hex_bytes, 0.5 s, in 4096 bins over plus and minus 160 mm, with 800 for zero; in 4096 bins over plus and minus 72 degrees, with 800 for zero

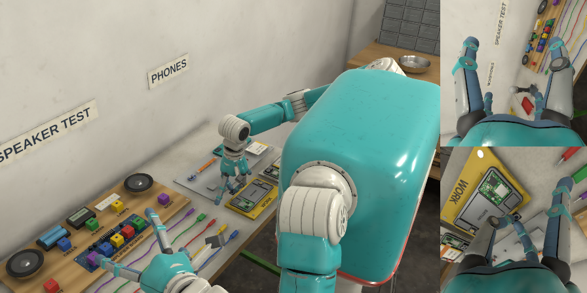R 26 861 1037, -1 100 1, -80 -2 59, 3, tips 0 -7 124, 83 0 119, 0 9 123, -87 0 116. L -134 553 495, -55 30 78, 82 38 44, 126, tips 0 73 123, 73 0 123, 0 -73 123, -73 0 123. Base. Camera 902, -1 56 83, 100 2 0

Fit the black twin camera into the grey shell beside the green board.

891733869800800800FFF800800800800800800800800800800800800800800800800800800000800800800800800800800800800800800800800800800
